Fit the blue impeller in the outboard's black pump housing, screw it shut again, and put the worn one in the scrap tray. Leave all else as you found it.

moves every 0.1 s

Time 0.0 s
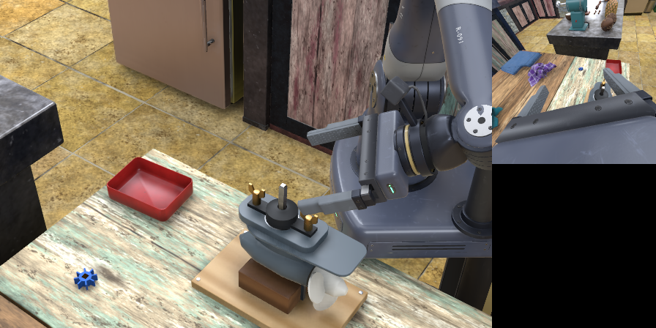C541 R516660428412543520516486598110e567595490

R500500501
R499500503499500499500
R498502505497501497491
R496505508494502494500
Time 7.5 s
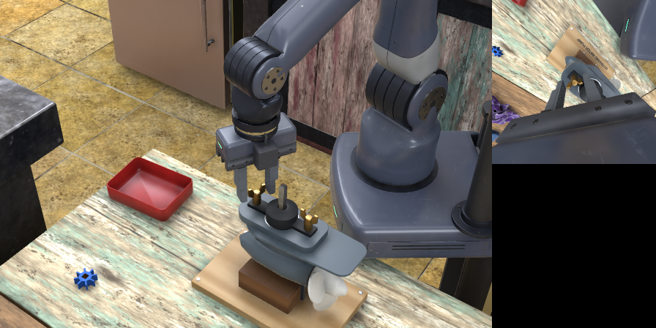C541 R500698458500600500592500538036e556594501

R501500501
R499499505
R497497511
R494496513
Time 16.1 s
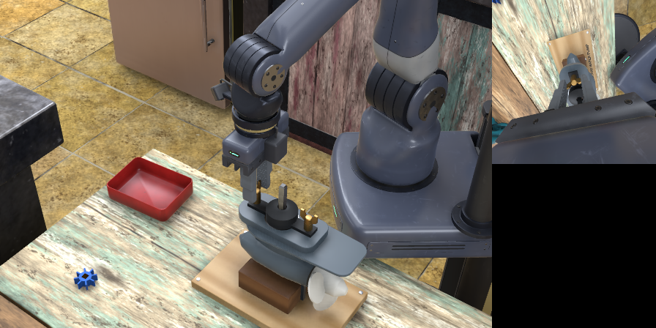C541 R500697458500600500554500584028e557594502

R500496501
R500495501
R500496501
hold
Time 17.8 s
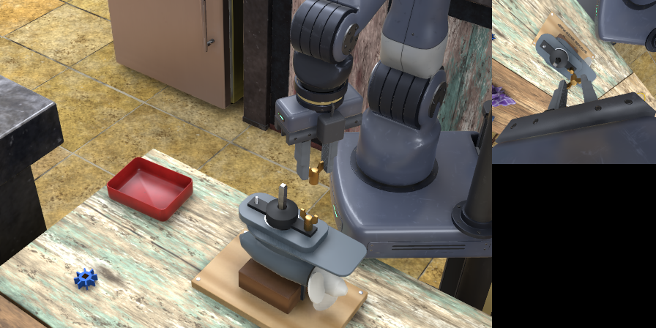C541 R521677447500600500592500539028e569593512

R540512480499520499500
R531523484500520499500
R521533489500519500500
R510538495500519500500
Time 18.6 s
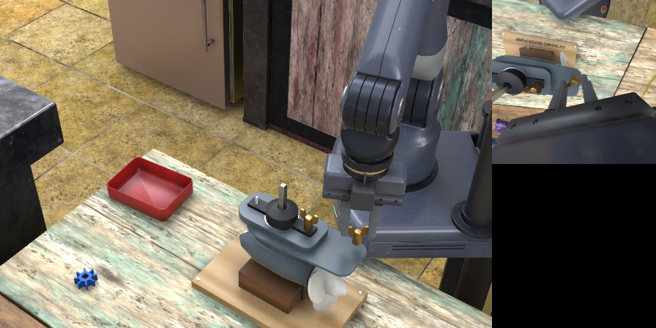C541 R538699437501600499598499482028e564594502

R500507501500513500500
R500502501500507500500
hold
hold
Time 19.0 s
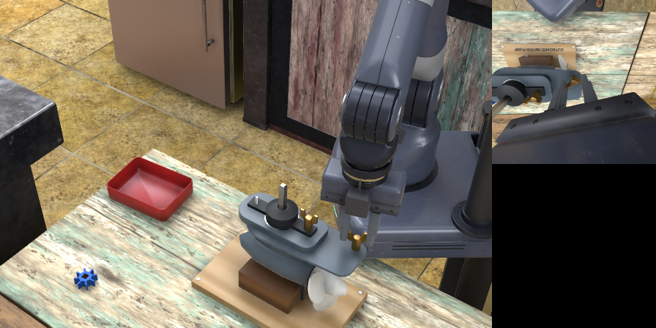C541 R538703437501600499594499467028e563594501

hold
R500500501500500500514
hold
hold
hold
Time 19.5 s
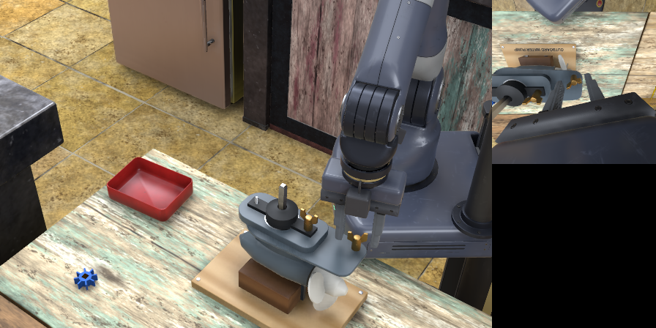C541 R538703437501600499594499467042e563594500

R500499501
R500493501500502500500
R499484501500504500500
R499471501500507500500
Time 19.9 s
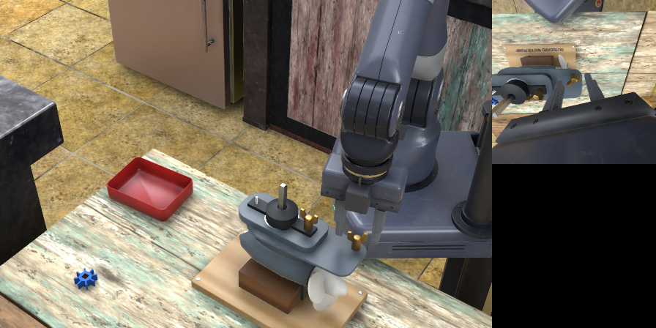C541 R538699437501600499593499464042e564594502

R497462502500508500500
R487460505500509500500
R475466509501509500500
R464482513501509500500
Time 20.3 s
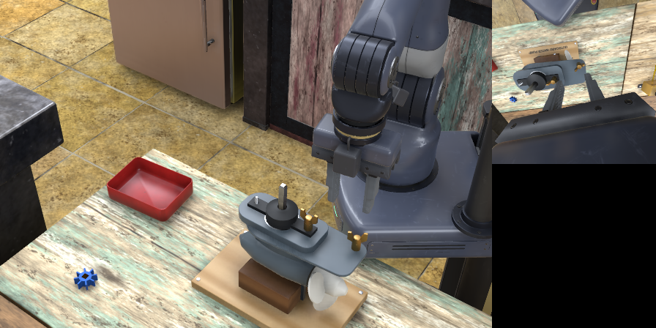C541 R532684439501600499588499452042e567593509

R461499515501509501500
R472518511501509501500
R486531506500508500500
R496533502500508500500
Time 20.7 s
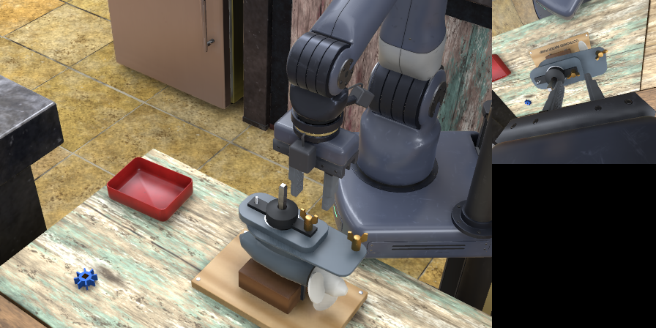C541 R520689444501600500581499441042e564593505

R499527501500509501500
R500517501500508501500
R501509501500506500500
R501503501
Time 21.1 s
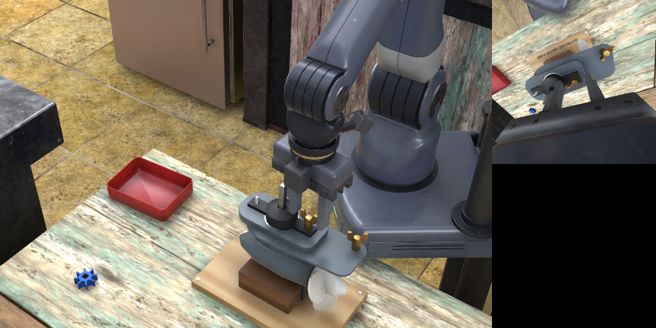C541 R520698444500600500574500432042e561594501

hold
hold
R499500500
R499500500500500500460
R499499500500500500460
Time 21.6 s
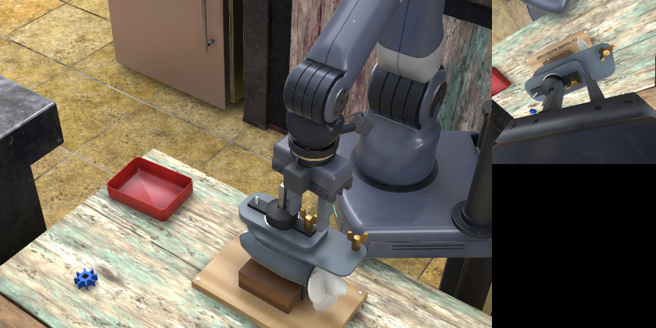C541 R520698444500600500573500432042e561594501

R500499500500500500460
hold
R500500501
hold
R500500501500496500500
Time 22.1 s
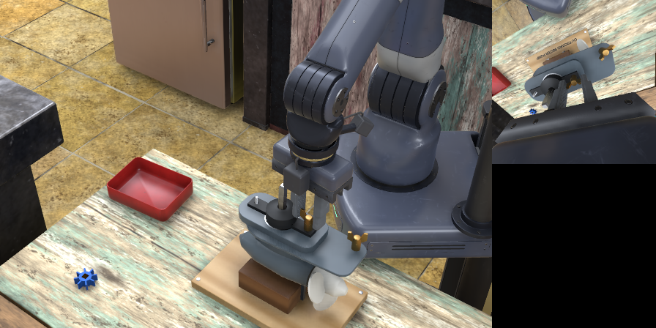C541 R520698443500600500573500432029e561594501

R500500501499477500500
R500500501499456500500
R500500501499446500500
R500500501499445500500
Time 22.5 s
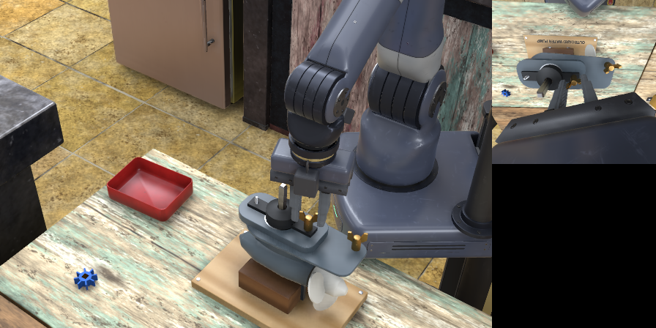C541 R520698443500600500595500470029e561594501

R500500501499451499500
R500500501499460499500
R500500501499476499500
R500500501499491499500
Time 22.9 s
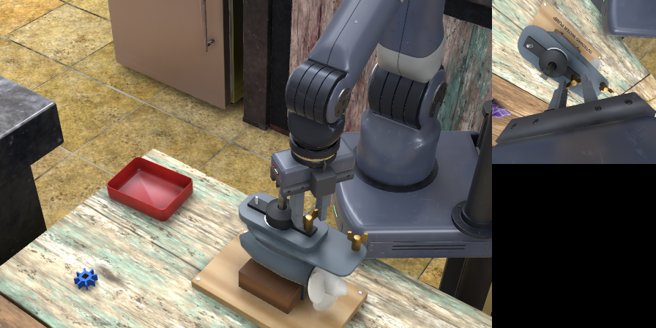C541 R520698443499600500593501537029e561594501

hold
hold
R500500501500500499510
R500500501500500499508
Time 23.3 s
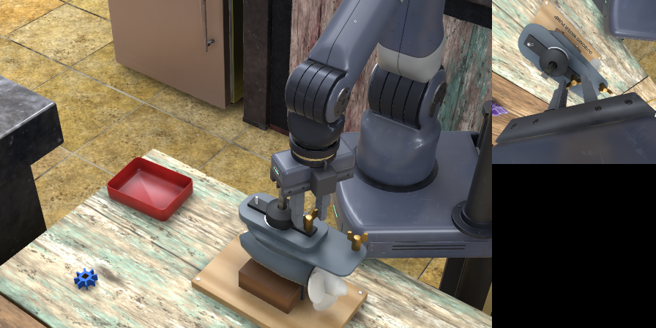C541 R520698443500600500592500538030e561594501

hold
hold
R500499502
R498498507
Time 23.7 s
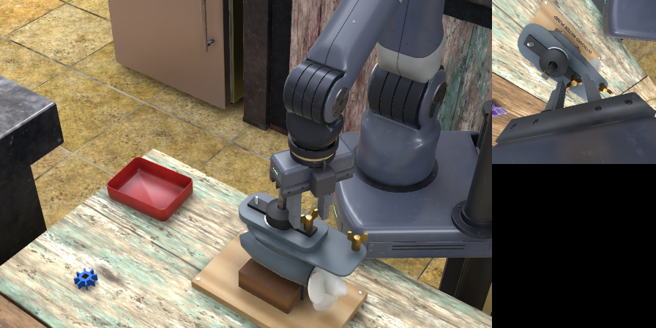C541 R520698444500600500592500538037e561594501

R497496512
R500496512
R504496508
R506497497
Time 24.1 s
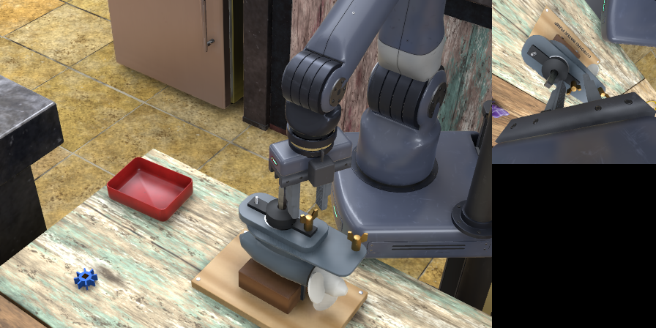C541 R520697448500600500593500538037e563594504

R506499487
R507500484500501500500
R511500485
R514500492
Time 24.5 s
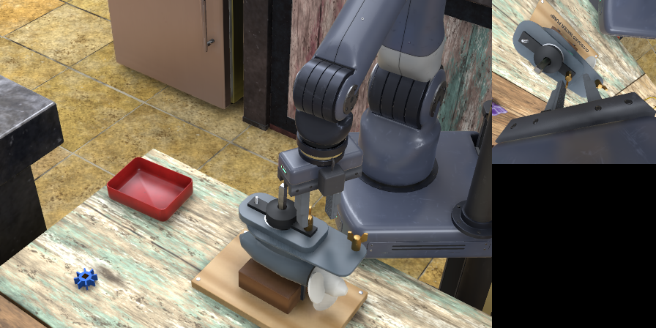C541 R523696442500600500593500537037e562594502

R515499498
R514499505
R512499511500501500500
R506499516
